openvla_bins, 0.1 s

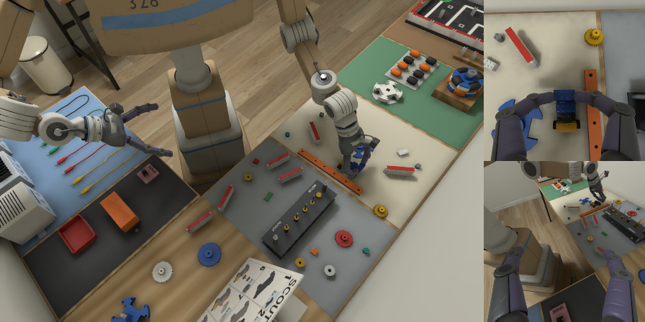R -213 -82 804, 79 -6 60, 35 86 -37, 126, tips 0 -74 146, 0 74 147. L 358 23 931, 43 72 54, -68 65 -33, 27, tips 0 22 130, 0 -22 131. Base. Camera 865, -8 -52 -85

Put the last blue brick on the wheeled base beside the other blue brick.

128 128 128 128 128 128 255 128 128 128 128 128 128 128 129 129 128 128 128 25 128 128 128 128 128 128 128 128 128
